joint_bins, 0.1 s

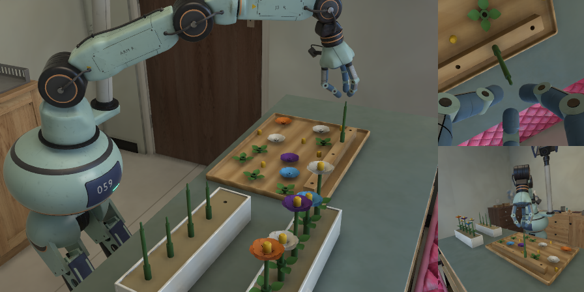R joints -36 55 34 -5 67 2, 611 434 202, 25 17 -95, 79 53 30, 20, tips 0 -17 146, 16 9 147, -16 9 146. Torso joints 274. Base. Camera 911 -841 699, -43 77 -46, 88 48 -3

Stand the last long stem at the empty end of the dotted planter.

128 130 125 128 129 128 36 128 128 128 128 128 128 128 128 128 128 128 128 128
